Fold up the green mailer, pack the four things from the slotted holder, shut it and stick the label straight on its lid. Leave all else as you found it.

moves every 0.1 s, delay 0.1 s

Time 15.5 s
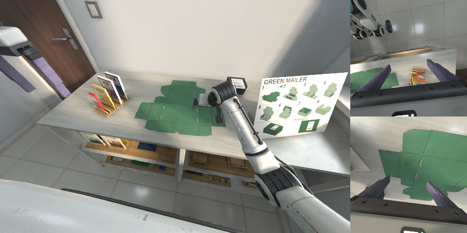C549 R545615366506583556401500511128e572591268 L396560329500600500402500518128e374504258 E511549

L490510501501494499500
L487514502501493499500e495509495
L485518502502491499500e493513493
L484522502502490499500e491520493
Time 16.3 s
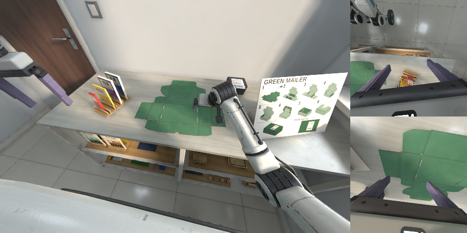C549 R545615367506583556401500511128e572591268 L385577330503600505400503494128e368517254 E511549

L502544510502490498500e496536504
L511546513502492498500e499535509
Re499500500 L519546516502493498500e502535513
L527545519503495499500e505534516
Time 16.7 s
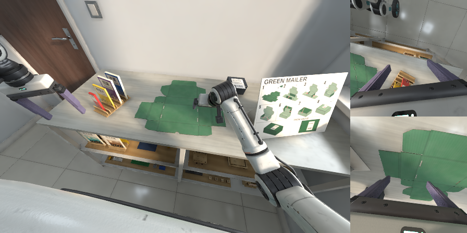C549 R545615366506583556401500511128e572591268 L386596334506600508403507479128e367532256 E511549

L536540524504498500500e509529522
L544537525505500500500e512526525
L550530528506501500500e515524527
L554524528507503501500e518520530
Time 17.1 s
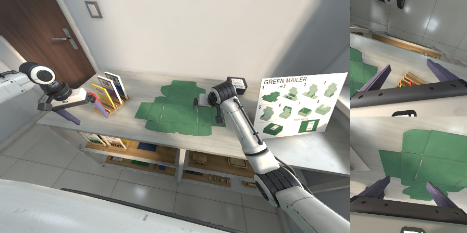C549 R545615366506583556401500511128e572591268 L401615345506599513404509475128e371547265 E511549

L557517529509505502500e520514531
R501500500 L559510528510506502500e522510531
L558504527510507502500e523504531
L556499525511508502500e523500529
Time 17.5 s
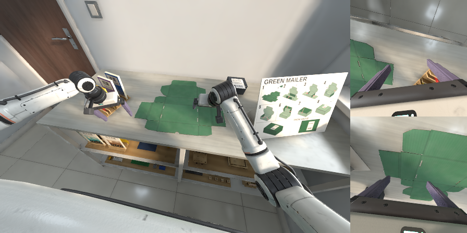C549 R545615366506583556401500511128e572591268 L427623358505597525402509483128e380554280 E511549

L553495522511508502500e522494527
L550492519511508503500e522492525
L545490517511508503500e521491522
L539490514510508502500e520491519
